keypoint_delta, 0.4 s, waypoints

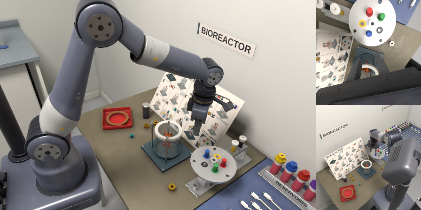R 152 556 604, -1 100 0, -33 0 -95, 37. Base. Camera 772, 1 60 80, 100 -2 0

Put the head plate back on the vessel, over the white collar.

R556540445523500485479499513 B500500500
